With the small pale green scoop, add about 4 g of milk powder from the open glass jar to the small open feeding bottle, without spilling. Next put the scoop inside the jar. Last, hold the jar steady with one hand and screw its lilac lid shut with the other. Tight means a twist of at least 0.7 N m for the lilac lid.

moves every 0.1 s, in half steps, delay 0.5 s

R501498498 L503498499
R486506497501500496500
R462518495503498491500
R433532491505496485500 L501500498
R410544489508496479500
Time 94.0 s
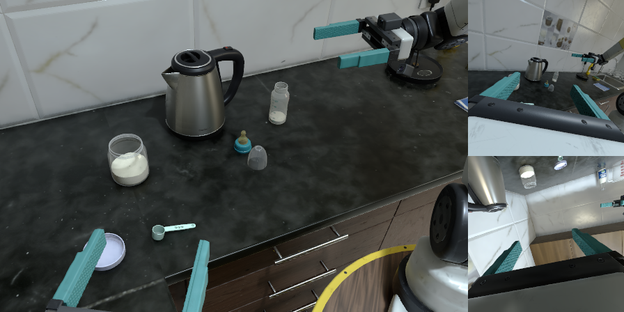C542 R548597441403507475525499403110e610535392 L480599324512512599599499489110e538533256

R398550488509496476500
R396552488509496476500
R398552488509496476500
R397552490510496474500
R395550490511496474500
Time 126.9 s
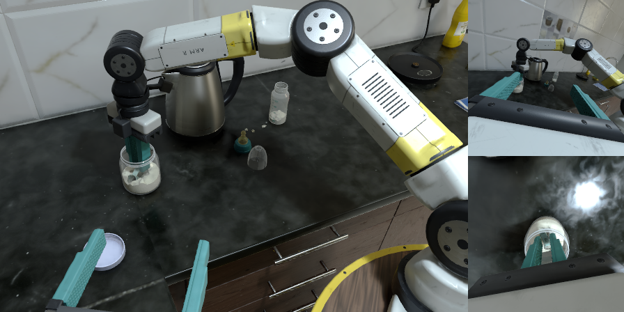C542 R452663422497600497581500442018e541582419 L480599324512512599599498489110e539533256

R501438498
R503454499
R503472499
R503488499
hold
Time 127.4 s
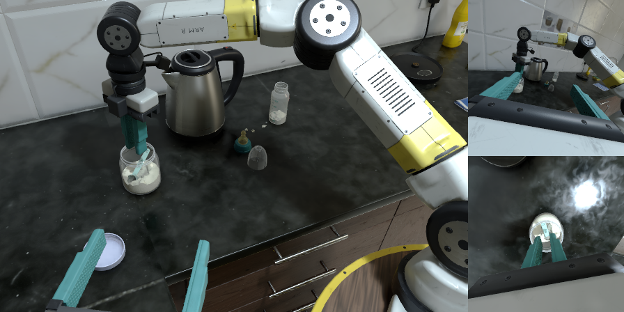C542 R452647421497600497581501442018e542576416 L480599324512512599599498489110e539533256

hold
hold
hold
hold
hold
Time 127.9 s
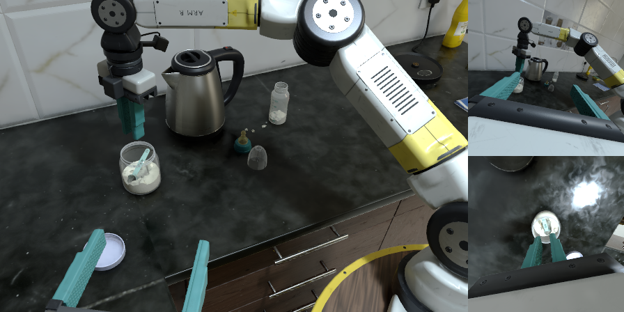C542 R452640421497600497581500442018e541574414 L480599324512512599599498489110e539533256

hold
hold
hold
R503492486496496511540 L488518515491500501494
R506484472491488524540 L473540533482500502500
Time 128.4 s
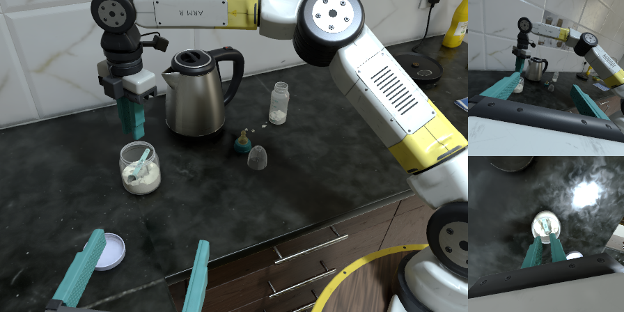C542 R452640421497600497581500442018e541574414 L480599324512512599599498489110e539533256

R509474458487482536540 L460558551473500503500
R510468448482480544540 L450572561466500505500
R510466444480478548540 L445578565464498506500
R512464443480476548540 L445580565464498506500
R513462441480476550529 L445580563462498505500
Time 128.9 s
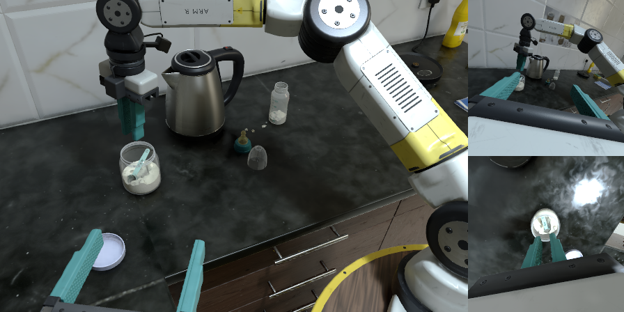C542 R452639418489599494584506445018e548571417 L477603327512518598599498488110e536534256

R513460441480476550500 L443578562461496507500
R514458443480476550500 L443576562463496508500
R515458442480476550500 L443578562464498506500
R517458442480476550500 L441578562462498505500
R517458442480476548500 L445574559464498506500
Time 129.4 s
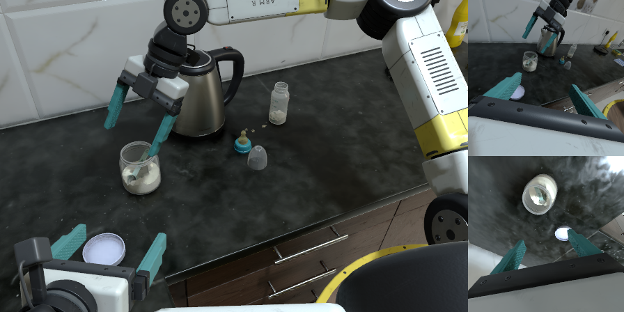C542 R454630403452583472584536460100e575569429 L462625345512549586599498488104e522539263

R519456443480476548500 L455558548470498506500
R521456442480476550500 L469542533479498505500
R523456442480476550500 L484520515488498504500
R522458444480476548500
R519466454486480539500 L499498496
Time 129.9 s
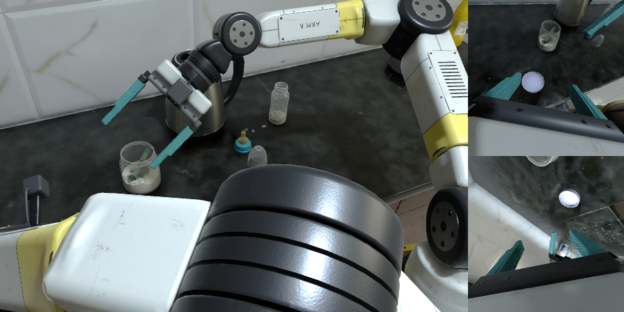C542 R458619388430548447569566469100e592591443 L446646362508576565599499489104e507549282

R512476466490486528500
R508486479493492514500
hold
R503498497499500502500 L503498499
hold
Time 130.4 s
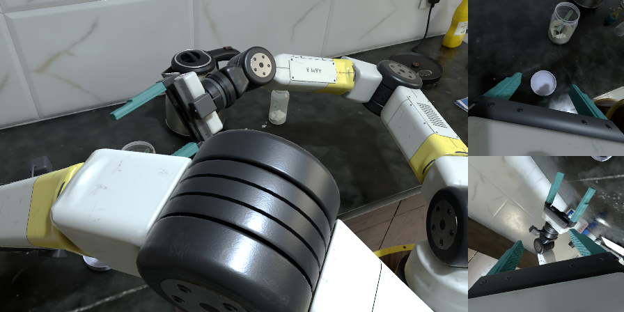C542 R463608375431507428542585468100e590632448 L441652367506582557599500490104e504552291

hold
hold
R499500496 L501498496
R500498494 L502498494
hold
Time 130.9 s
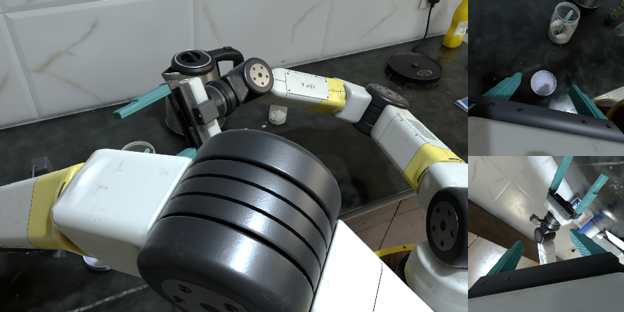C542 R464607372433500426537587466100e588640447 L441652367506582557600500490104e504552291

R501498496
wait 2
L503520503500500500496
L502542511
L504564518
L503576520
L504568518502500501500
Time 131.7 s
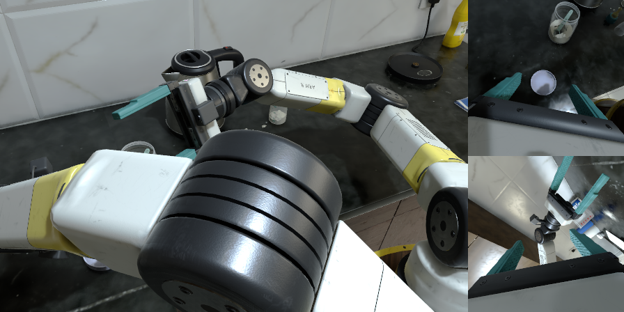C542 R464607372433500426537587466100e588640447 L441652367506582557600500490104e505552290

L503552516
L503536510
L502522505
L502508501
hold
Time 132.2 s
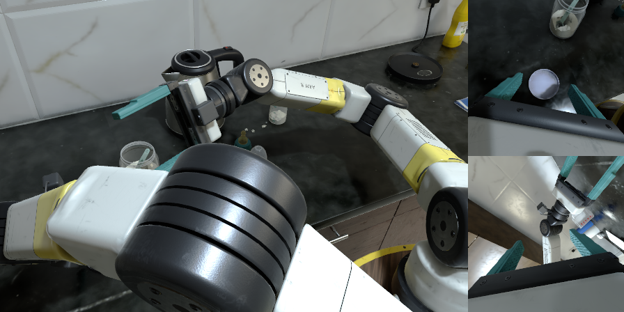C542 R464607372433500426537587466100e588639447 L441667371506582557599500490100e497560294

L503498499
L501498498500500500493
hold
hold
hold
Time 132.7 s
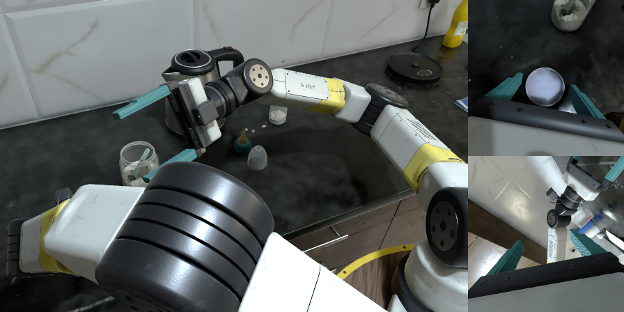C542 R464607372433500426537587466100e588639447 L442675374506582557599500490100e495563296

hold
L503500499500500500493
hold
L501498498500500500493
hold
L501498496500500500493
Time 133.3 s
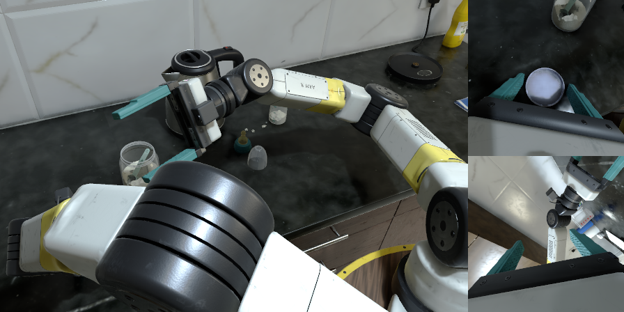C542 R464607372433500426537587466100e588640447 L442675374506582557599500490093e495564296

hold
L501498498502500501493
hold
L503498499500500500500
hold
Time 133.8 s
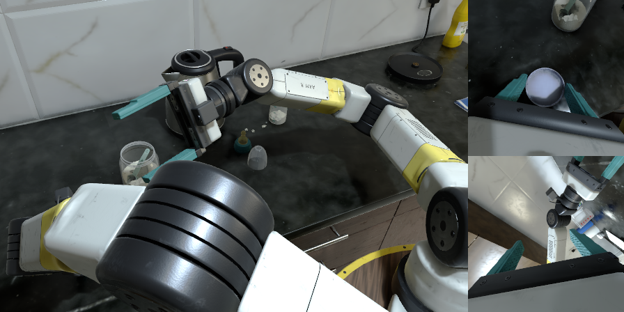C542 R464607372433500426537587466100e588640447 L442675374506582557599500490081e495564296

hold
hold
hold
hold
hold
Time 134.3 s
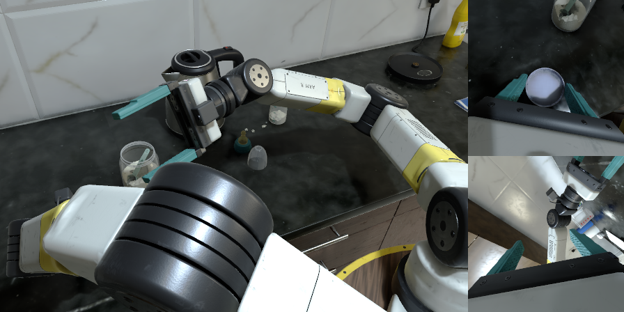C542 R464607372433500426537587466100e588640447 L442675374506582557599500490081e495564296

L501470496
L501438496503500499500
L505416487515502488500
L508410477528502476500
L507422469542502466500
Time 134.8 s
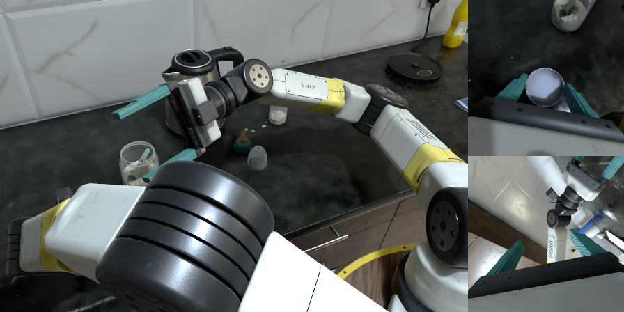C542 R464607372433500426537587466100e588640447 L442675374506582557599500490081e495564296

R500502494 L511438464550504461500
R492518480 L509444458554504458500
R484536462 L509442458554504456500
R474554444 L507442458556504457500
R469566433e458514491 L506442455556504457500
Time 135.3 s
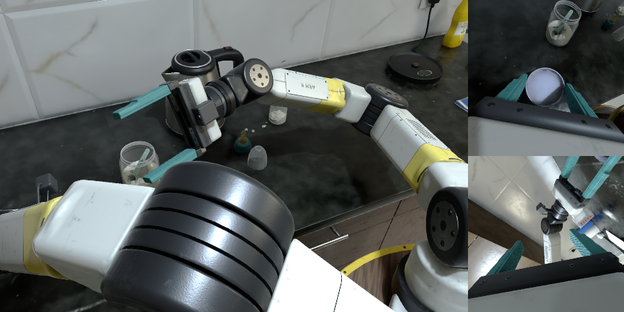C542 R464607372433500426537587466100e588640447 L443656371515572568599490489081e496560285

R472558441 L504442453556504457500
R483540460 L505442451556504458500
R493520478 L504442448554504458500
L501444449552504457500
R503500499 L500456458545502465500
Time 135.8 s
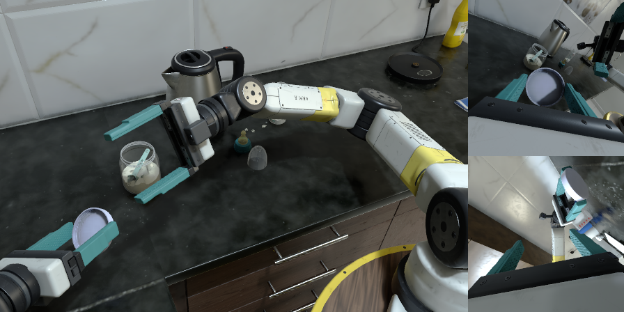C542 R459617362433499426537587466100e581643445 L445641360537521591588461473081e485578266

L501468468532502476500
L502482484517502487500
L500494494
hold
hold
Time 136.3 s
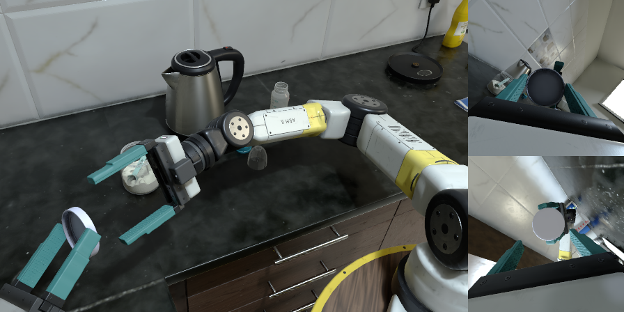C542 R456624355433499426537587466100e578644444 L445625347536463585569449448081e480596254

hold
hold
L504498501
R502498501 L506498502
hold
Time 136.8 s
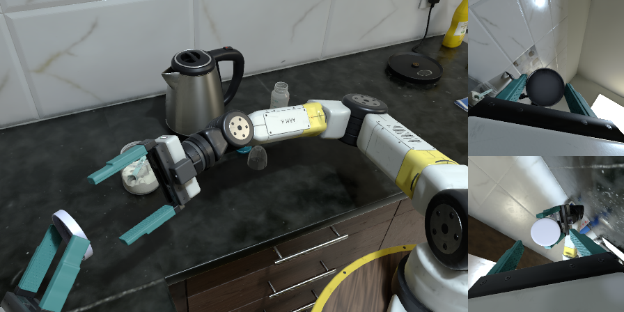C542 R456624355433500426537587466100e578644444 L445622344533451580564450442081e479599253

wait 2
R481498476500500500496
R460498452
R453500442
R457500448
R475498470
R495498490
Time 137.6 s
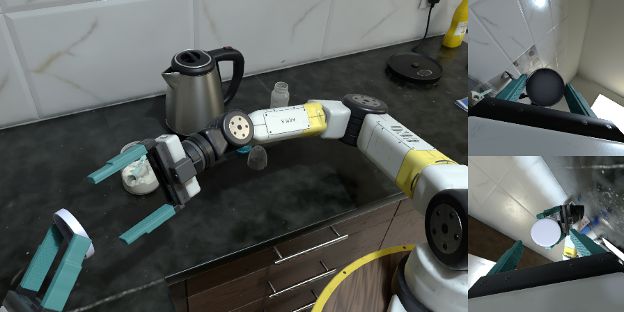C542 R455624355433500426537587466100e576643444 L445622345533451580564450442081e479599253

L502498501
R504498499500500500460
R503498499500500500460
R503500499500500500460
R503500499500500500490
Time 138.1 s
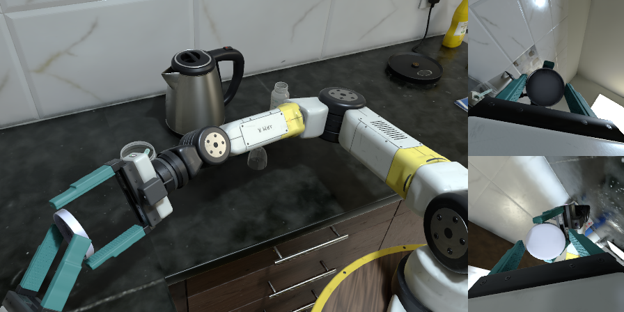C542 R445624343433500426537587466096e564638441 L445622345533451580564450442081e479599253

R503500499500500500490
R503500499502500501490
hold
hold
hold
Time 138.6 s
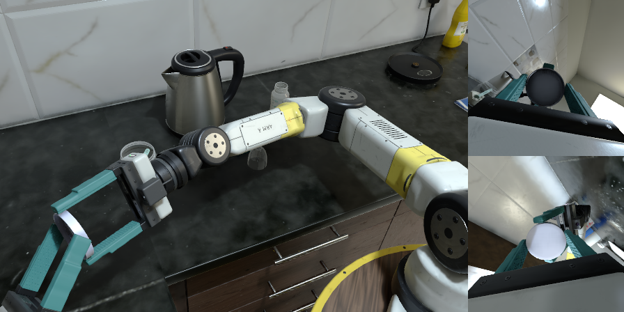C542 R445624343433499426537586466080e564638441 L445623345534451580564450442081e479599253

L503498499
hold
hold
hold
hold
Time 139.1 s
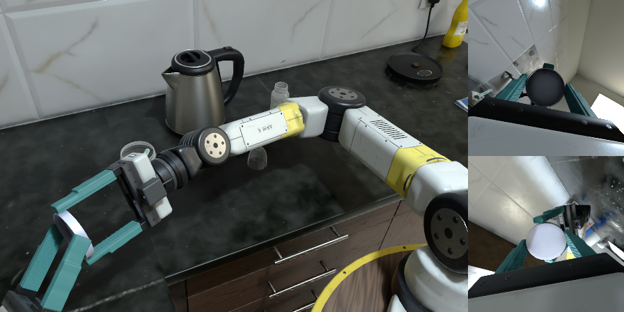C542 R445624343433500426537587466080e564638441 L445623345534451580564450442081e479599253

hold
L502496501500500500523
hold
hold
hold
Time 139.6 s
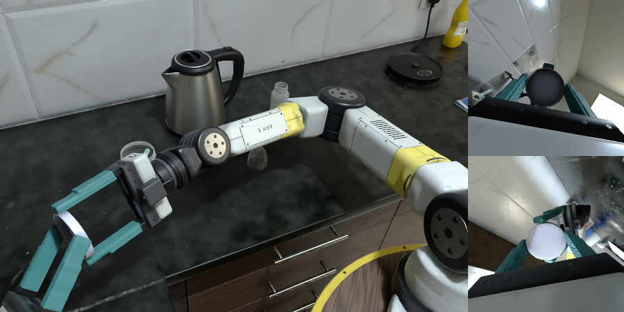C542 R445624343433500426537587466080e564638441 L445623345534451580564450442081e479599253

L503498499
R503496499500500500500
hold
R503498499
R513498511
